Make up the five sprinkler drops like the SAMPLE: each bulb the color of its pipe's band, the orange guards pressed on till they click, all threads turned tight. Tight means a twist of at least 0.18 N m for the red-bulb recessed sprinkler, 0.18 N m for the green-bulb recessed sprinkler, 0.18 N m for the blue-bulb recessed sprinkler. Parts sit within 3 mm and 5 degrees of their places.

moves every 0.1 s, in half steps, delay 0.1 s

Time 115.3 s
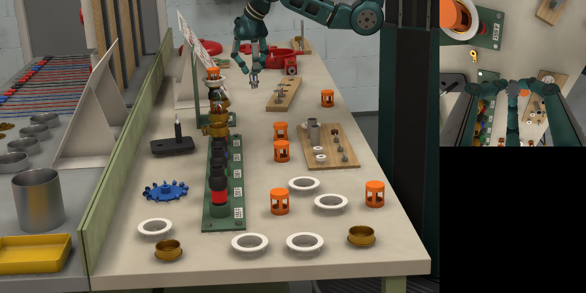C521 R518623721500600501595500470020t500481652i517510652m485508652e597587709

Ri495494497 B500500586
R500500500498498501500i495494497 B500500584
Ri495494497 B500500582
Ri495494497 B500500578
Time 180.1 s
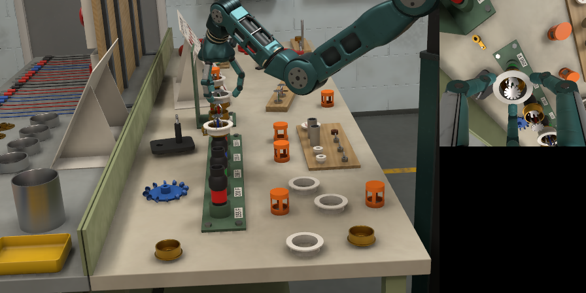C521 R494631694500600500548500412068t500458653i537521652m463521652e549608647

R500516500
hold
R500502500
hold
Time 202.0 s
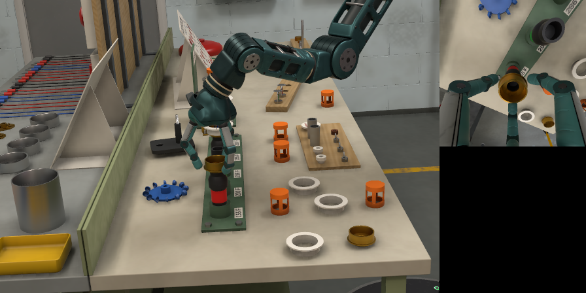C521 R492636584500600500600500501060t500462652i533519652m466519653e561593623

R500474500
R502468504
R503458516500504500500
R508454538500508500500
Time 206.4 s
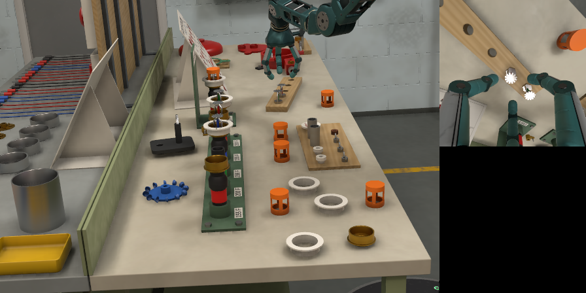C521 R544644790500600500504500400060t500462652i533519652m467519653e577587715

hold
hold
hold
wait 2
R498518498t500504500i497498500m504498500
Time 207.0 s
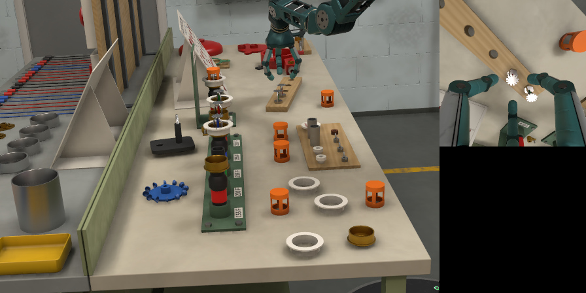C521 R544645791500600500504500400060t500462652i533519652m467519653e577587715

R498536500t500509500i492495500m509495500
R498542500t500511500i490494500m510494500
R500536500t500501500i498499500m503498499
R500522500t500507498i491495497m509495497
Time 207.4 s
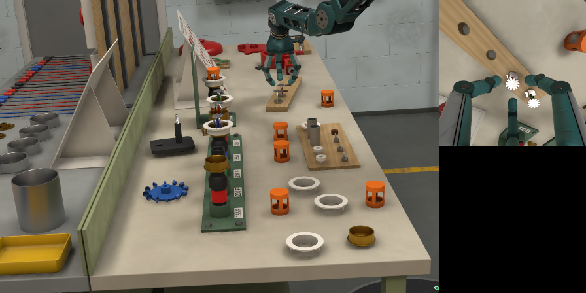C521 R543652791500600500504500400042t500471652i526515652m475515653e576587716

Rt500503500i497498500m502499500
Rt500505499i494497499m505497499
Rt500508497i489494496m511494496
Rt500502501i499499501m502499501
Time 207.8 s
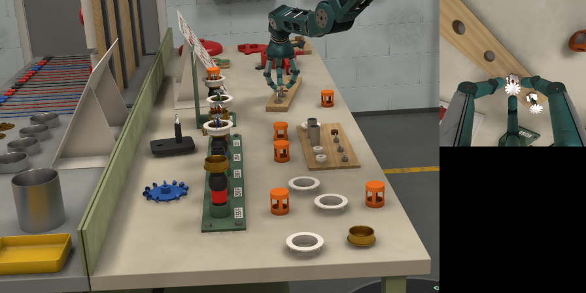C521 R543653791500600500504500400034t500475652i522513652m478513652e576587716

Rt500501502i499499502m501500502
Rt500498501i501500501m499501501
Rt500503499i495497498m505497498
Rt500505498i493496497m507496497
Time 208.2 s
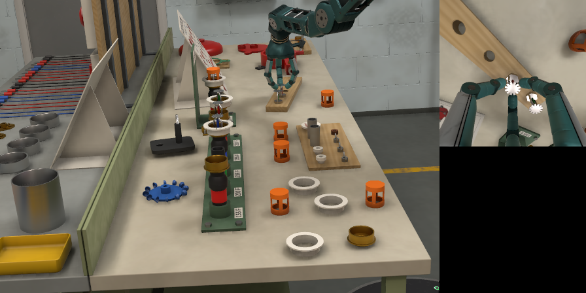C521 R543653791500600500504500400027t500477652i519511652m482511652e576587716

hold
hold
R500496500
R500492500
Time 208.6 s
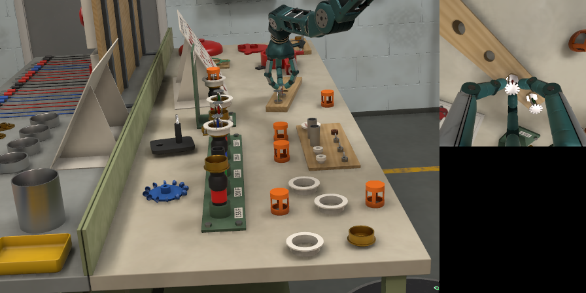C521 R543653791500600500504500400024t500478651i517510651m483510651e576587716

R500486500
R500480500
R500470500
R500460498
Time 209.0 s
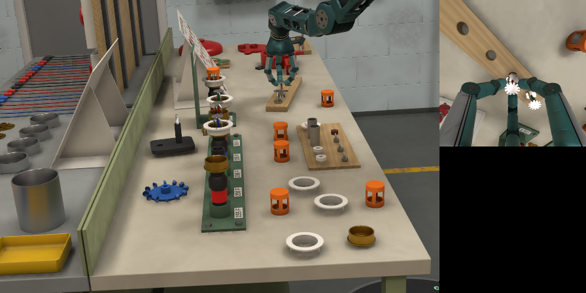C521 R543649791500600500504500400024t500478652i517510651m483510651e577587716

R498450492500498500500
R495442482500496500500
R490432458500488500500
R483428431498482500500
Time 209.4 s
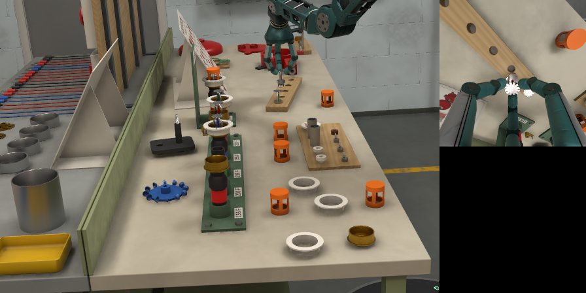C521 R542637787500600501508501400024t500478652i517510651m483510651e577591712

R478436411498476500500
R476446401498474500500
R475458397498472498500
R473464395498472500500
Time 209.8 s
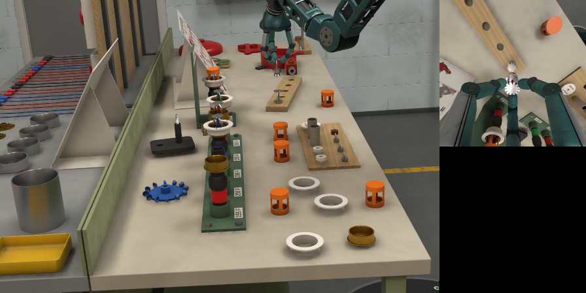C521 R538625767500600501526501403024t500478652i517510651m483510651e577598702

R473470393498472500500
R473474391498470500500
R471476391498470498500
R471480389498470498500
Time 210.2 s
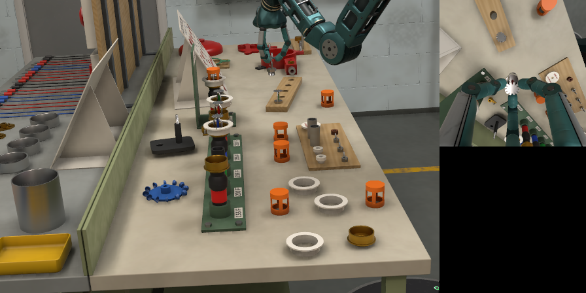C521 R533620747499600501543501410024t500478652i517510651m483510651e576603694

R471482389498472500500
R473484391498472500500
R473486391498470500500
R471488389498470500500
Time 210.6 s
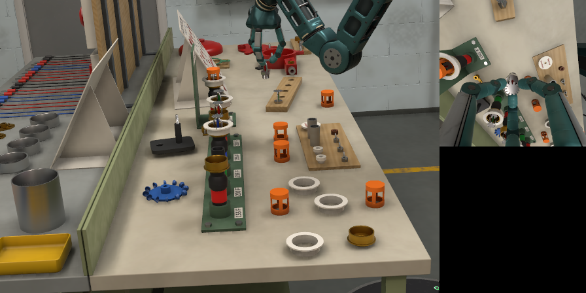C521 R526615721499600501563501423024t500478652i517510651m483510651e575607682

R471490389498470500500
R471490389498470498500
R471492389498470498500
R471492391498470500500
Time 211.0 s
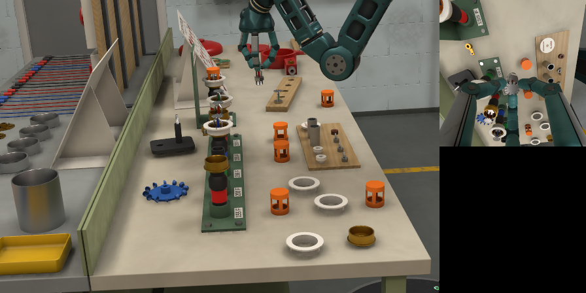C521 R520613697500600501579500438024t500478652i517510651m483510651e572608672

R473494389498470500500
R473494389498472500500
R471494389498472500500
R471494389498470500500
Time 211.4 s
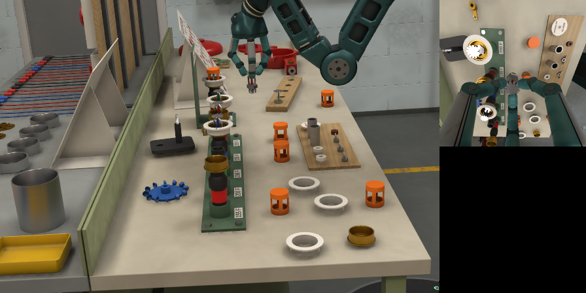C521 R514612674500600501590500456024t500478652i517510651m483510651e569608662

R473496389498470500500
R473498391498472500500
R473498391498470502500
R473498391498470502500
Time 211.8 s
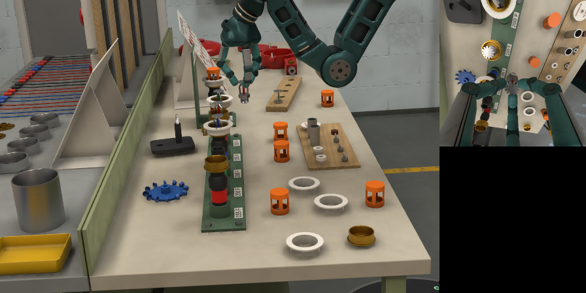C521 R509612650500600500597500477024t500478652i517510651m483510651e566606652

R473498389498470500500
R473500391498472500500
R473502391498472500500
R473502391500470502500
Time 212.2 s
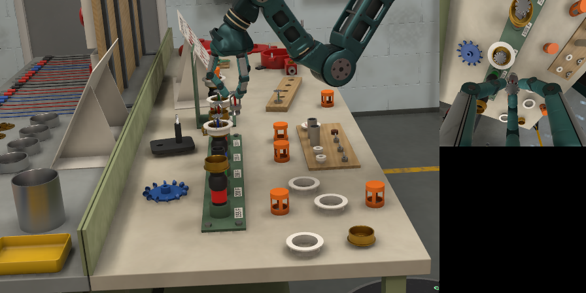C521 R504612630501600500600499496024t500478652i517510651m483510651e564603645

R473502389500470502500
R473502389498470502500
R471504391498470502500
R473506393498472502500
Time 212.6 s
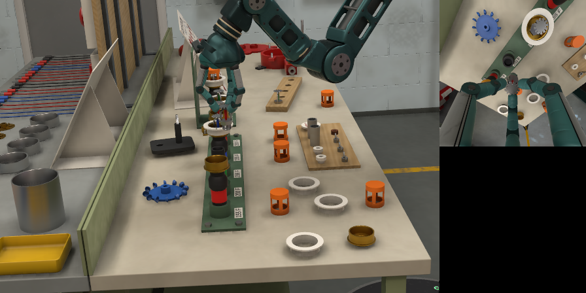C521 R497613603500600501598500520024t500478652i517510651m483510651e559596632

R476508405498476500500
R480508421498478500500
R486506447498484502500
R491506472498492502500
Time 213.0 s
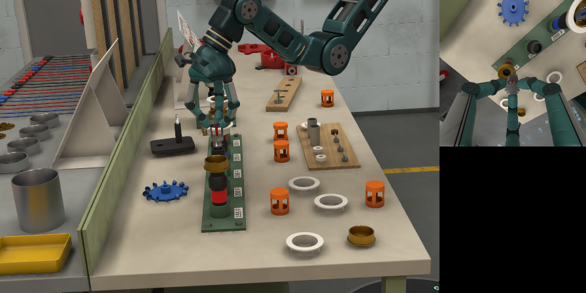C521 R493614587501600501594499535024t500478652i517510651m483510651e557591625

R495504486498496502500
R496504494
hold
hold
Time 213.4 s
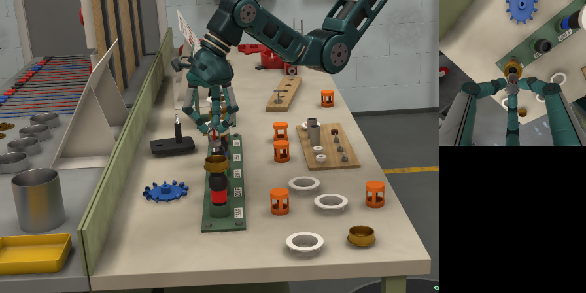C521 R492615584500600500593500537024t500478652i517510651m483510651e556589623

hold
hold
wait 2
R500520500
R502540500
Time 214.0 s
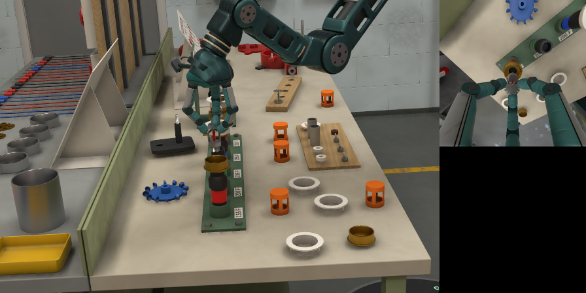C521 R492617584500600499593501537024t500478652i517510651m483510651e557590624

R502544500
R500534500
R500526500
R500520502
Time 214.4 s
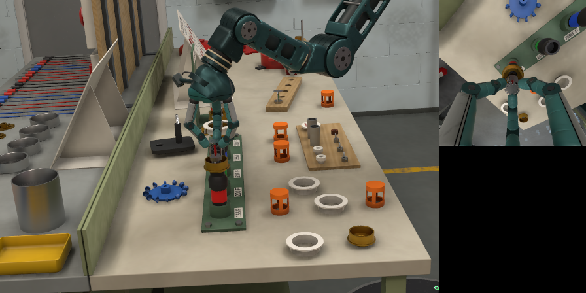C521 R492624584500600500593500537024t500478652i517510651m483510651e559592625

hold
hold
hold
R500502500
R500502500500508500500
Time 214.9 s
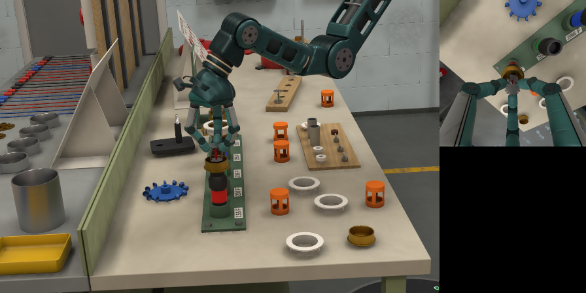C521 R492626584500600499593501537024t500479651i517510651m483510651e559593625

R500500500500550500500
R500500500500594498500
R498500500500616498500
R498500500502622500500
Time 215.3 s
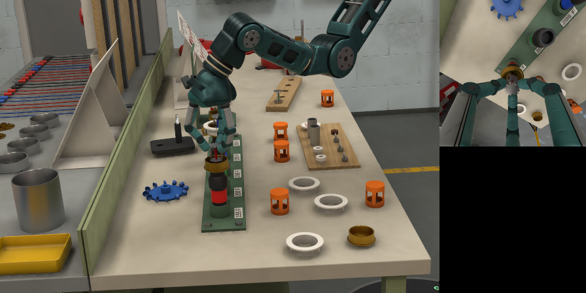C521 R492626584501600499600499493024t500479652i517510651m483510651e558589620

R498500500502622500500
R498500500502614502500
R498500502502574502500
hold
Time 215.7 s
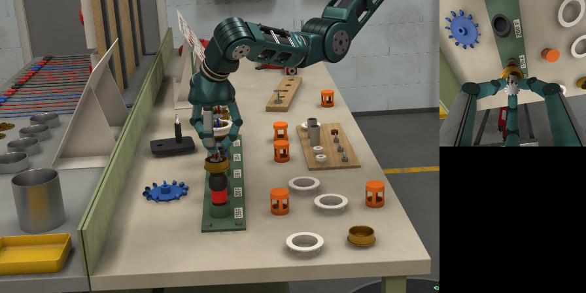C521 R492626584499600500561500421024t500479651i517510651m483510651e553576612

R498500502500504500500
Rm506497498
Rm506497498
R498500502t500502499i496498498m504498498
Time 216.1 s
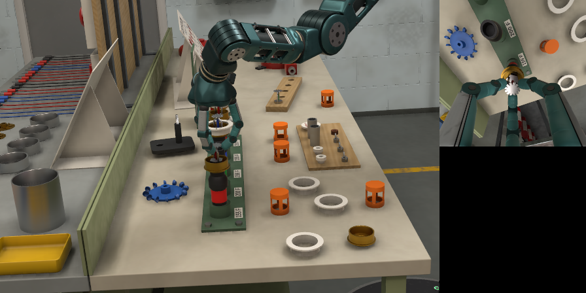C521 R492626584499600500557501418024t500479651i517510651m483510652e553576612

R498498504500496498500t500501500i499499500m502499500
R498496504498488498500t500499500i501500500m499500500
R498496502498452500500t500498500i501501500
R500498502498414500500t500497500i502501500m499501499
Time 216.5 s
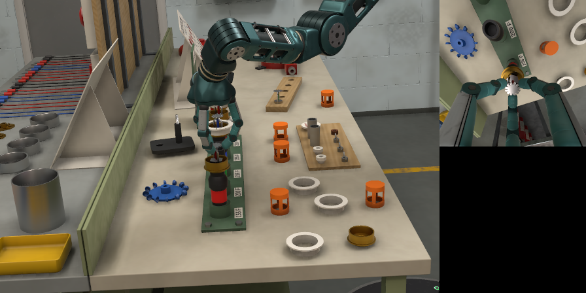C521 R492625584500600500568500427027t500478651i519511652m482511652e554579613

R500500502500394500500m498501499
R500500502500392500500t500499500
R500500500500392502500
R498500500498398502500
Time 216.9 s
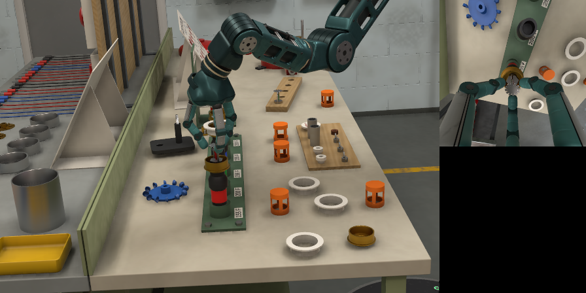C521 R492625584500600501600500495030t500476652i520511652m480512651e559590621

R498500500498436502500
R498500500498476500500t500499501i502501500m499501501
hold
Rt500499500
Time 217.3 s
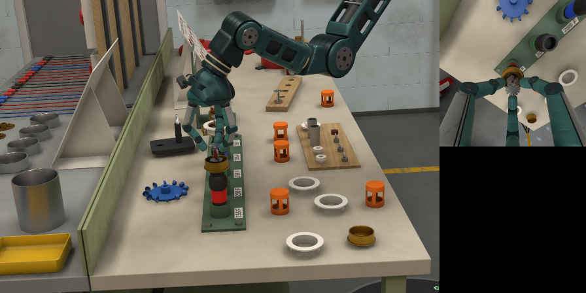C521 R492625584500600500597500524032t500476652i521512652m479512652e559592624

R498498498t500499500m499501500
R480498495i501501500
R464498488
R481500479t500499500
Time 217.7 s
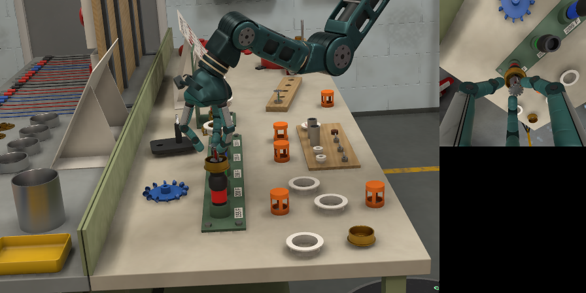C521 R488625583500600500597500524035t500475652i522513652m478513652e556589623

R511500472
R537500478
R553500488
R550500504i491495498
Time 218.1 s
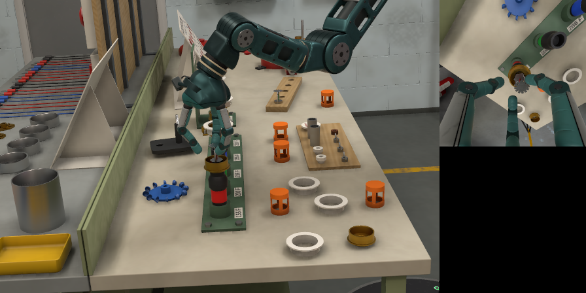C521 R493625580500600500597500524041t500474652i529517654m478513652e559591621

R535500522500500500500i490494498
R514502539i497498499
R494504550t500502500i500500501
R478506551t500506499i502501501
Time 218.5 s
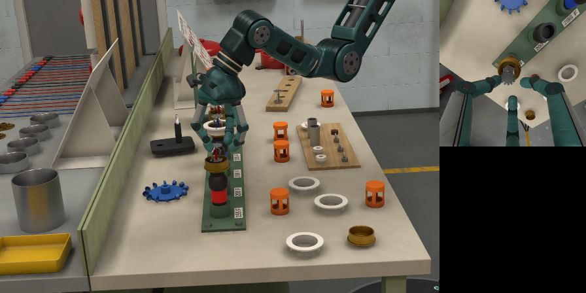C521 R497624583499600499597502525039t500467654i521512652m478513652e562595624

R468506539t500510498
R461498510t500508498
R463500484t500501500
R464500464
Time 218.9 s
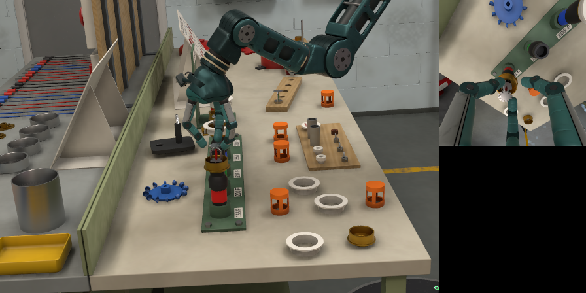C521 R491625589501600500597499524039t500476652i523513653m471517654e559593627

R472500457m510494498
R496500460t500499500m511494497
R522500465t500499500
R541498480m501500500
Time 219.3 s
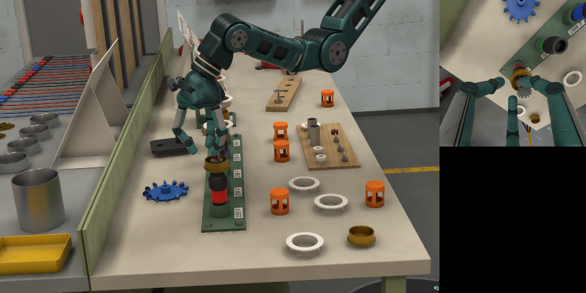C521 R487625581500600501597500524037t500474653i526515654m479512652e556588621

R553500488i497498498m498501501
R548500504i492495497
R535500522i491495497
R512502539i497498499
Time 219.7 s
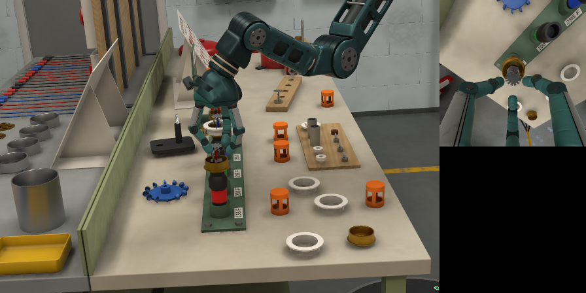C521 R497625581499600500597501524037t500472653i523513652m478513652e562594623

R494502550i500500501
R478504553t500506498i501501501
R468504539t500511497
R461498510t500508498
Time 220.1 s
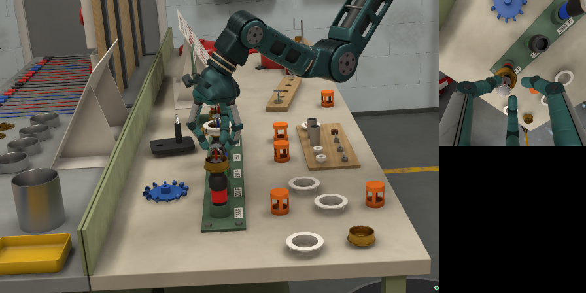C521 R494626589500600500597500524037t500472653i522513653m477513652e561595626

R461500484t500501500
R464500464
R472500457m510494497
R496500460m512493497
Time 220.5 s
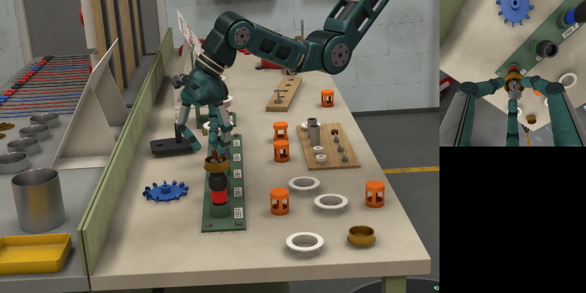C521 R487626584500600500597499524038t500475652i522513653m474515653e556589623

R522500465t500499500m506496498
R539498480m501500500
R553500488m498501500
R550500502i492495497
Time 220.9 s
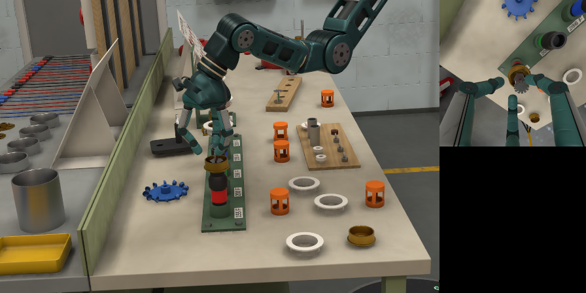C521 R493625580500600500597500524039t500474652i529517654m479512652e559591622

R535500522i492495497
R512502541i497498499
R492502550i500500501
R478504553t500506499i501501501
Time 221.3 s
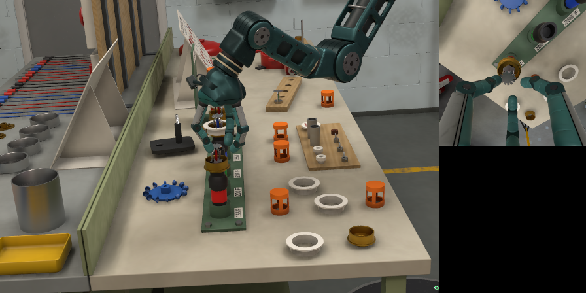C521 R496625584499600499597501525040t500465654i522513652m478513652e562595625

R468504539t500511497
R461500510t500508498
R461500482t500501500
R464498464
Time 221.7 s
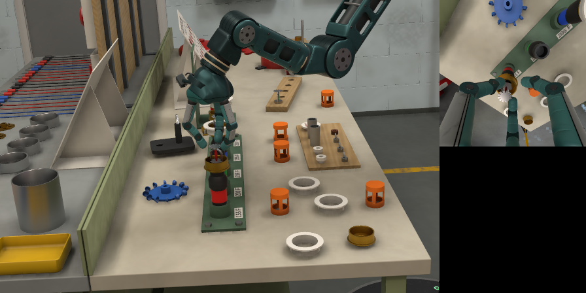C521 R490626588501600500597499524040t500476652i522513653m469518654e558592626

R472500457t500498501m509495498
R496502460m511494497
R522500465t500499500
R539496480m501499500
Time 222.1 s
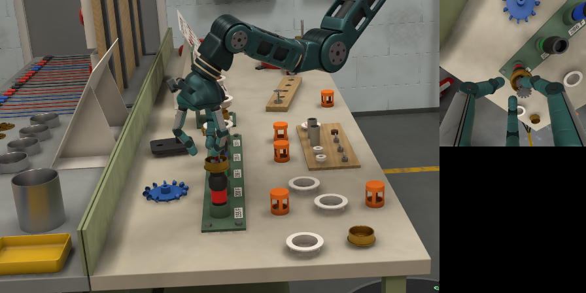C521 R487626581500600501597500524037t500474653i526515654m479512652e556588621

R553498488m499501501
R550500504i492495497m498501501
R535502522i491495497
R512504539i497498499
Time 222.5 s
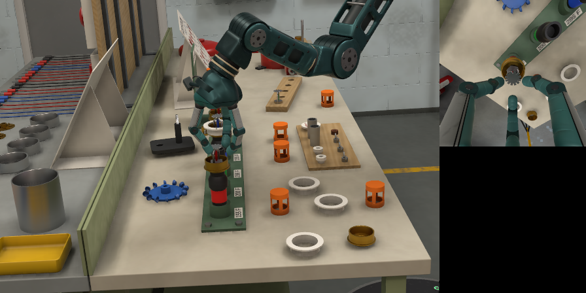C521 R497625581499600500597501524037t500472653i522513652m478513652e562594623

R492502550i501500500
R478504553t500507498
R468502539t500511497
R461498510t500508498
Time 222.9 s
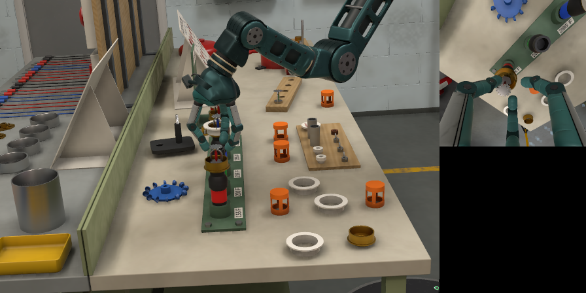C521 R494626589500600500597500524037t500472653i523513652m478513652e562595627

R461500484t500501500
R464500464t500498501
R472500455m510495497
R496502460m511493496
